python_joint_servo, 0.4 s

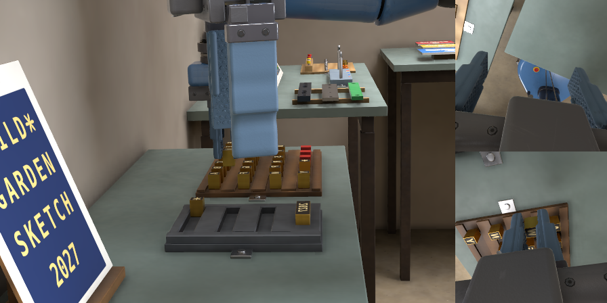R joints 4 9 87 0 -96 -79, 491 -247 897, 0 0 -100, 97 -26 0, 16. L joints 6 22 93 0 -114 -6, 550 265 1028, 0 0 -100, 0 -100 0, 94. Torso joints 815. Base. Camera 630 780 1125, -13 -97 -22, -99 14 -5
right.servo_j([0.075, 0.154, 1.514, -0.004, -1.669, -1.382])
right.gripper.move(0.016)
left.servo_j([0.104, 0.376, 1.617, -0.001, -1.992, -0.104])
left.gripper.move(0.094)
torso.move(0.815)
base.move(0.000, 0.000, 0.000)

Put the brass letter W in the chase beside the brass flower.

right.servo_j([-0.115, 0.299, 1.309, -0.003, -1.610, -1.192])
right.gripper.move(0.000)
